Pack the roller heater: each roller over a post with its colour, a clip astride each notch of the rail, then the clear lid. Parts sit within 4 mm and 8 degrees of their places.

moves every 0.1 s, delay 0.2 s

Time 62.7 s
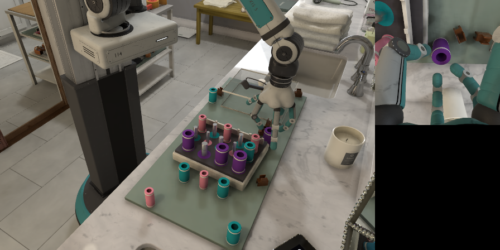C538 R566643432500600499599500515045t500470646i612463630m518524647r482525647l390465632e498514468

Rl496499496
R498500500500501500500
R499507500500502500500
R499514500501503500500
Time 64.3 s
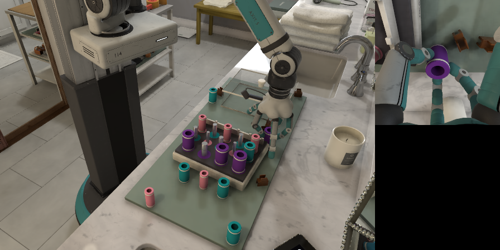C538 R567652432500600500599500513029t500478645i608465633m514518646r487518646l392465634e501519467

R488457495500496500500i494502504l505502504
R480455492500493500500i494502504l506502504
R471460488500489500500i494502504l502501502
R463468485500486501500i493502504
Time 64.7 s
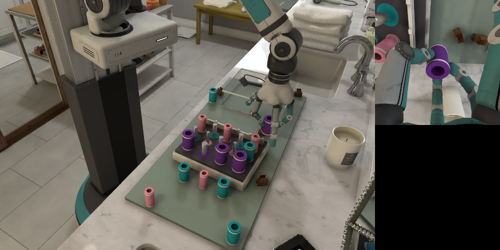C538 R563637431500600500598500519029t500478645i601467638m514518646r487518646l399467639e495511469

R459477482500484500500i493502504l501500501
R457484481500483500500i493502504l501500501
R456488481500482501500
R456490482500482501500i496501502r508489493l499500499
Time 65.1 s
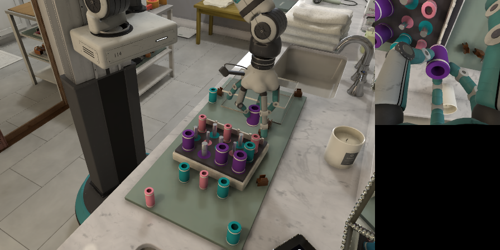C538 R547625424501600500592499540029t500478645i594469643m514518646r487518646l401468641e482499470

R456492482500483500500
R456494481500483500500
R457501482500483501500
R460510483499484501500
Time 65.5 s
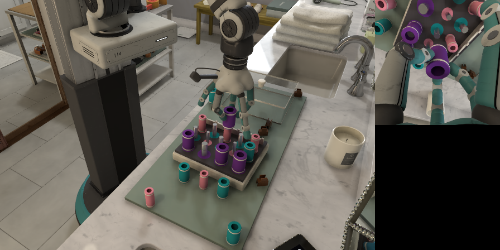C538 R528621416501600500578499563029t500478645i589471645m514518646r487518646l404469643e471493469

R473517488499489500500
R486519495500495500500
R494512499
hold
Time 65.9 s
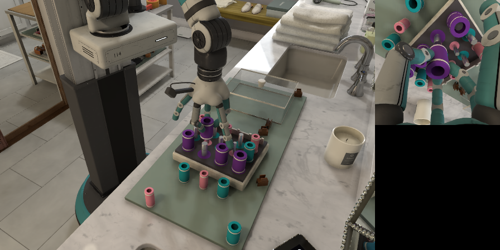C538 R514627410500600500563500577029t500478645i589471645m514518646r487518646l405469643e466493465

hold
hold
R499503500
R500507500500499500500
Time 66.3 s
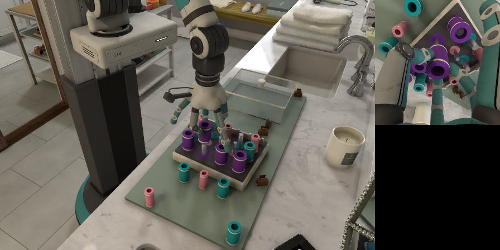C538 R513628410500600500563500577029t500478645i589471645m514518646r487518646l405469643e467493464

R500508500
R499508500
R498510500
R498514501
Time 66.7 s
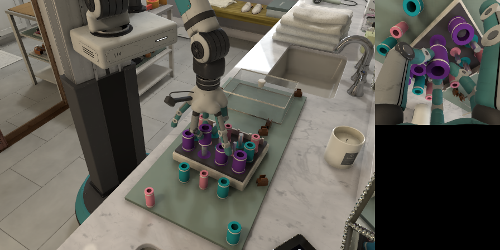C538 R513632410500600500562500578029t500478645i589471645m514518646r487518646l405469643e468495463

R499518501
R499519500
R499514500
R499508500m491490494r509490494
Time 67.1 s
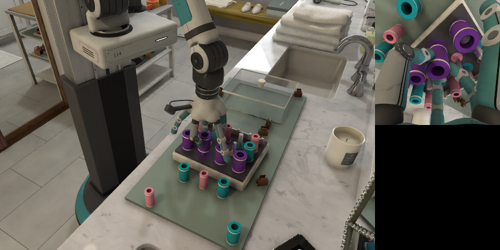C538 R513639410500600500563500578029t500478645i589471645m514518646r487518646l405469643e470497460

R499503500
hold
R499499500
hold
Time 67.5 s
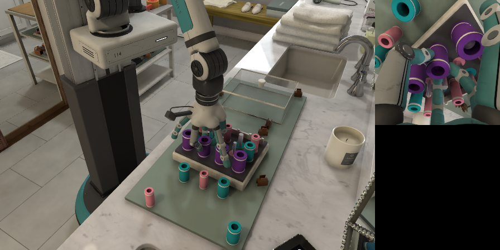C538 R513642410500600500563500578029t500478645i589471645m514518646r487518646l405469643e472500458

Rt500510495m493492495r506492495l496499498
Rt500503499m498497499r502497499l499500499
R498499500500499500500t500499500m500501500r500501500l501500500
R498499500500498500500r500501500l501500501
Rm500501500r500501500l503501502
R499499501500499500500t500499500m500501500r500501500
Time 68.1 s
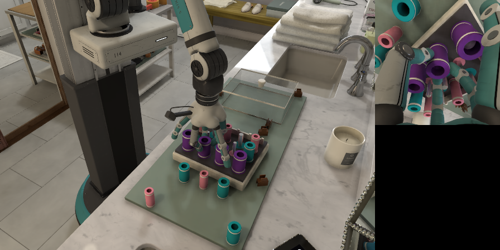C538 R513642409500600500562500579031t500477646i589471645m514519646r486519647l405469643e472500458

R499499501500498500500t500497500i504499498m502503500r498503500l498499499
Rt500496500r497504500l496499498
R499496500500499500500t500497500i506498497r498503500l494498496
R499484500i512496493l492498495
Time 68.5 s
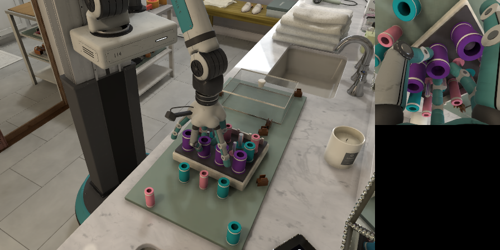C538 R513642410500600500560500580035t500475646i590470645m515521646r485521647l405469643e472500458

R497473498500501499500i513496492r500499500l488496491
R489476490500506500500t500500501i513496491l491497493
R481486481500512500500i511497491l494498495
R478498476500514500500l494498495
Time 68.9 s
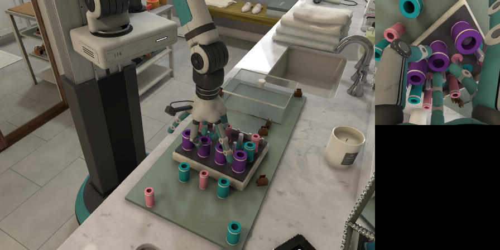C538 R512635409500600500561500579040t500473646i602467638m517523646r483523647l396466637e468496461

R477507475500515500500i505498495l494498495
R478515477500514500500i503499497
R480520480500512500500
R487522487500508500500
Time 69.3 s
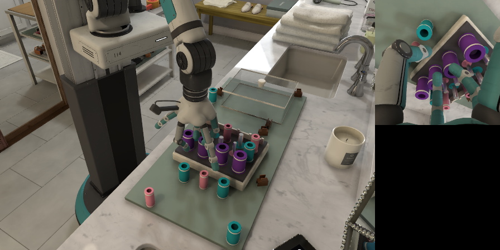C538 R504634400500600500575500566039t500473647i611464631m517523646r484522647l390464632e465497457

R493519495499504500500
R497510499
Rl498499498
R500499501500500500500
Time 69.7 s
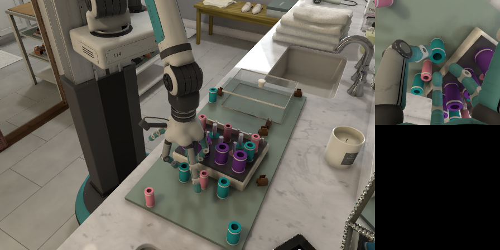C538 R498644394500600500583500556039t500473647i612464629m517523646r484522647l389464631e466502450

hold
R499501501l500500499
R499508501500499500500
R499514500500498500500
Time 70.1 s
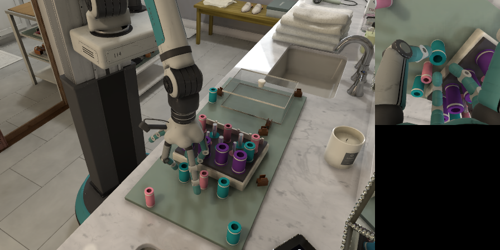C538 R499644394500600500583500556039t500473647i612464629m517523646r484522647l387463629e466502449

R500516500500497500500
R500514501500497500500t500502500m499499500r501499500l499500500
R499508501t500506500m497496500r503496500
R499502500500501500500t500509500m495493500r505493500
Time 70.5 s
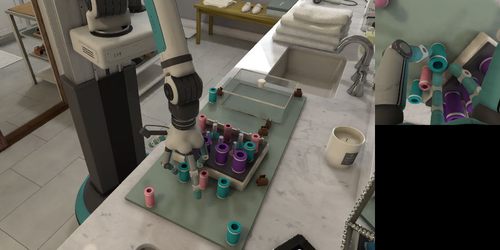C538 R499650394500600500581500558039t500473647i612464629m517523646r484522647l388464629e467506447

Rt500511500m494491500r507491500
R499499501500501500500t500506500m494491500r504496500
R499499501500502500500t500503498m498498498r502498498
Rt500510494i498501502m495494495r505494495l502501502
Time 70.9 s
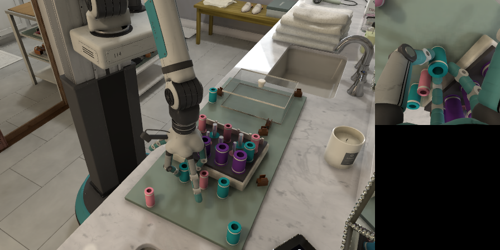C538 R499652394500600500581500558026t500480648i612464629m513518648r487517648l387463629e468507445

R499500500500502499500t500516490i496501504m492490491r508489492l505502505
R499497500t500517490i494502505m491487492r509488492l507502506
R499483501499501500500i494502505l507502506
R499467503500502500500i494502505l506502505
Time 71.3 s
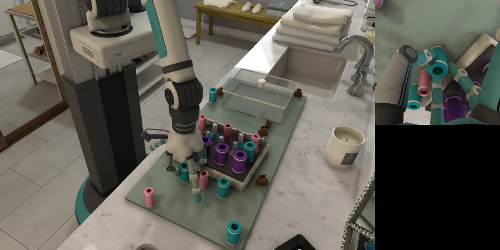C538 R499652394500600500583499556024t500481646i610464631m512518646r487516646l390465632e468507446

R501456507500505500500i494502505l506502505
R502454512500508500500i494502504m492487492l505502504
R503462517500512500500i494502504l504501503
R504472521501515500500i494502504
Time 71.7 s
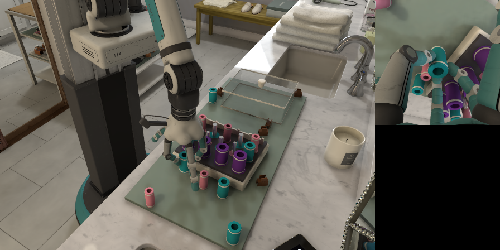C538 R499640395500600500585500553024t500482646i604466636m512518647r487516646l396466637e465500452

R505482523501517500500i493502504
R505489523500517500500
R504493523500517500500i493502504
R504494523500517500500
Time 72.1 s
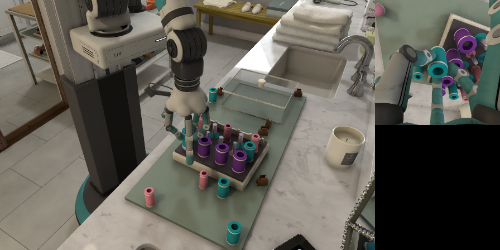C538 R501626405500600500595500530024t500482646i596469642m512517646r487516646l400468640e461491465

R504494522501517500500
R504494522501516500500
R504495523500516500500
R504496523500517500500i499501500r510489492
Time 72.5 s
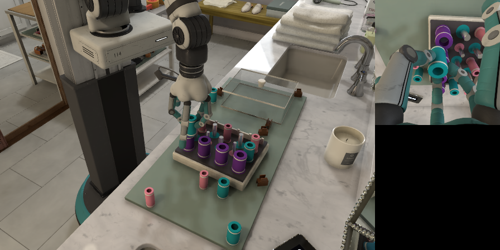C538 R503624414500600500600500507024t500482646i591470645m512517646r487516646l400468640e460488470

R504500523500517500500
R504505520500515499500
R502512515501511499500
R501516510501507500500
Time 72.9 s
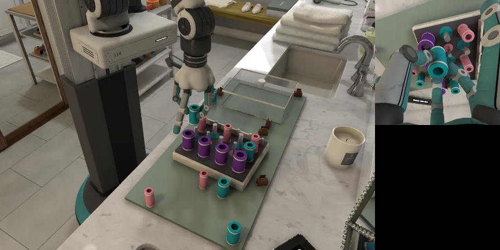C538 R506623425500600499598500479024t500482646i589471645m512517646r488516646l400468640e459486476

R500511505
hold
R498499500
hold
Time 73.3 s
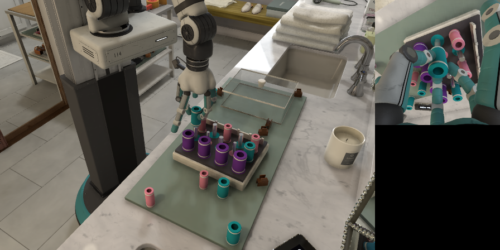C538 R507629428500600500595500470024t500482646i589471645m512517646r488516646l400468640e462487474

hold
R498503500501500499500
R497506500
R497507500501500499500
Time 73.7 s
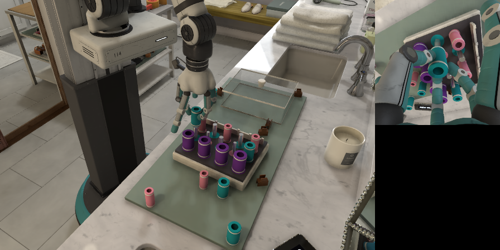C538 R507629428500600500595500470024t500482646i589471645m512517646r488516646l400468640e462487474

R498507500
R499510500
R499514500
R499517500
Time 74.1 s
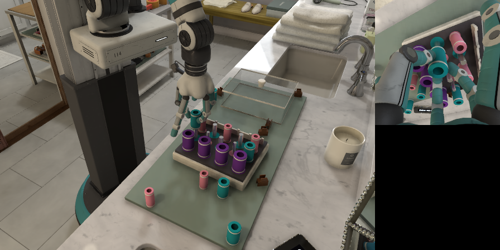C538 R507633428501600502595500470024t500482646i589471645m512517646r488516646l400468640e464489471

R498518500
R499514500
R499509501t500515492r510490493
R499504501
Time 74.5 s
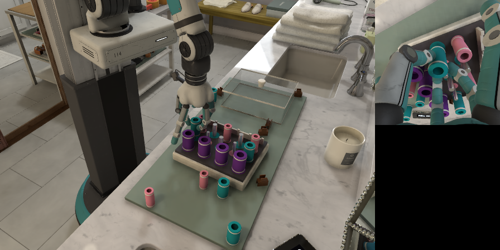C538 R507640428501600502595500470024t500482646i589471645m512517646r488516646l400468640e468492467

hold
R498499500
hold
Rt500511494m493490494r507492495
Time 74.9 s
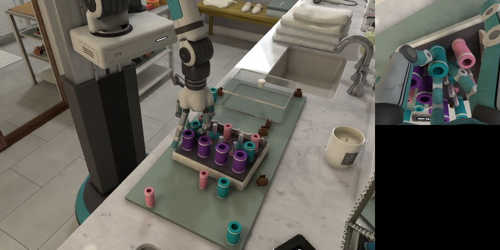C538 R507642429501600502595500470024t500482646i589471645m513517646r488516646l400468640e469493466

Rt500504498m498497498r502497498
R499499500500499500500t500499500m500501500r500501500
Rr500501500
R499499500500498500500t500499500m500501500r500501500
Rm501500500r500501500
R499499500500498500500t500497500m502502500r498502500
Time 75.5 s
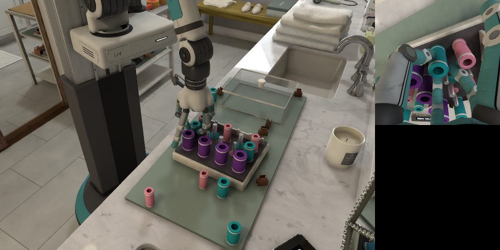C538 R507642428501600502596500471028t500480647i589471645m514519647r487518647l400468640e469493466

Rt500494499i508497496m503504499r497504499l496499497
R499496500500499500500i513495492m502503500r498503500l492497493
R499481499t500497500i513495492m501501500
R500466494i513496491m499500500l494498495
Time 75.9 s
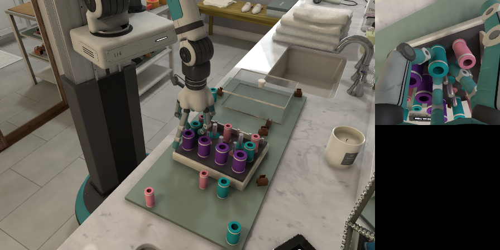C538 R507642428501600502596500474032t500477647i590471644m515520647r486519646l400467640e469493466

R504468478500501500500i510497493m499499500l494498495
R509478461500503500500t500499500i508498494m500501500r499501500l495499496
R512490451500504500500i506498495l490497492
R513498448500504500500
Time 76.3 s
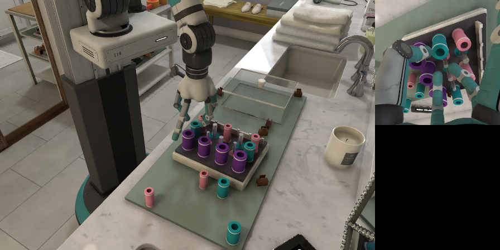C538 R508630422501600501596500473037t500474647i607465634m516522647r485521647l395466636e464490468

R512503448499503500500l494498494
R512505449499503500500i502499499
R512506450499504500500
R512506449499504500500
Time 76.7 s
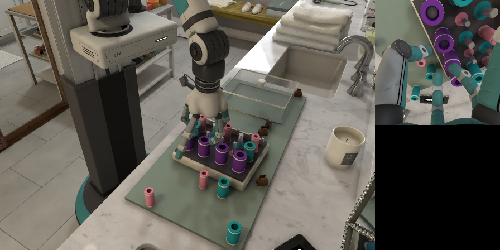C538 R514630399500600502595500468039t500473647i612464630m516523647r484522647l388464629e469499456

R512505449499503500500
R512505449499503500500
R513506450499504500500
R513508450499504499500
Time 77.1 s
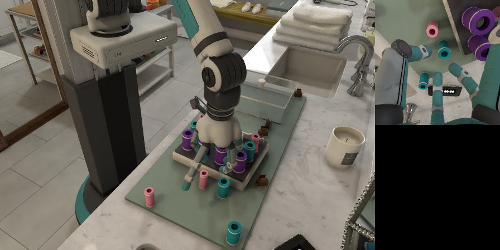C538 R520633376500600501593501463039t500473646i612464630m516523647r484522647l387463629e474513443

R512511453499503499500
R510515457499503500500
R507518468
R505519481498501499500
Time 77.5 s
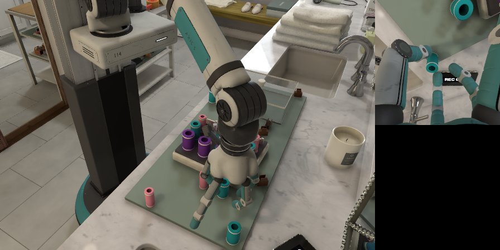C538 R526637354500600501591501458039t500473646i612464630m516523647r484522647l387463629e478534431

R502512491498501499500
R500503498
R500499501
hold
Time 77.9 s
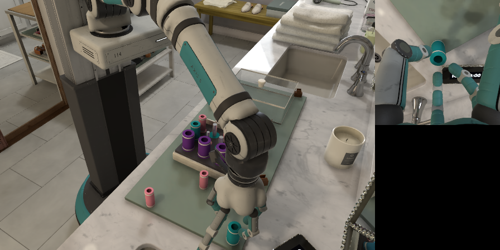C538 R527644346500600500590500456039t500473646i612464630m516523647r484522647l387463629e479543428

hold
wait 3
R500499501
hold
hold
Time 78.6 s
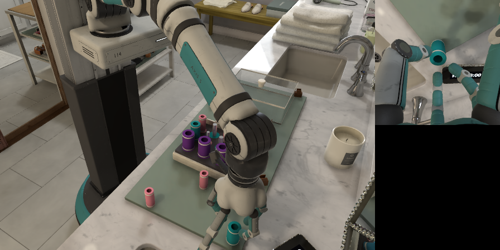C538 R528644346500600500590500456039t500473646i612464630m516523647r484522647l387463629e479543428

hold
R499506501500501500500
R499514501500503500500
R499517501500503500500
R499515501500503500500t500501500m499498500r501498500
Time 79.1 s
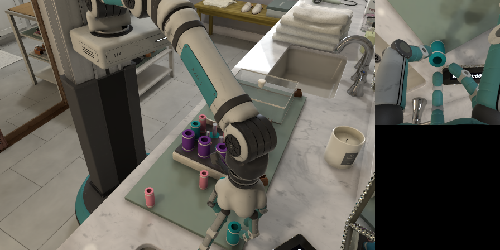C538 R528648346500600500589500454039t500473646i612464630m516523647r484522647l387463629e479546428

R499508501500501500500t500505500m497495500r503496500
Rt500508500m495493500r505493500
R499499500500498500500t500511500m494491500r506491500
Rt500503499m499498499r501498499
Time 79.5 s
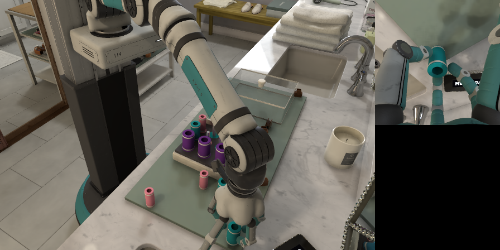C538 R528652346500600500588500452034t500475647i612464630m515520647r485520647l387463629e480548427

R499499501500499500500t500506496i499500500m496495496r503496496l502501502
R499500501500498500500t500511492i497501503m493491493r507492493l504501504
R499499501t500515491i494502505m491488492r509489492l506502505
R499496502500499499500i494502505m492489493r508490494l506502505
